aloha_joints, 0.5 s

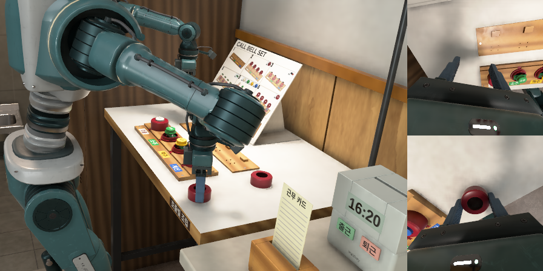R joints 68 57 -103 128 -120 74 -78, 303 -202 19, 0 0 -100, -41 -91 0, 57. L joints 87 57 -99 97 87 -80 21, 473 300 117, 0 0 -100, -34 -94 0, 67. Torso joints 467. Base. Camera -149 -1112 575, 41 83 -37, 91 -42 7
[1.527, 0.989, -1.722, 1.693, 1.522, -1.388, 0.363, 0.61, 1.191, 0.987, -1.797, 2.235, -2.091, 1.291, -1.366, 0.52, 0.467, 0.000, 0.000, 0.000]

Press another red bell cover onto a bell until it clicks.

[1.524, 0.988, -1.722, 1.689, 1.522, -1.385, 0.360, 0.61, 1.287, 0.941, -1.765, 2.284, -1.986, 1.369, -1.346, 0.45, 0.468, 0.000, 0.000, 0.000]
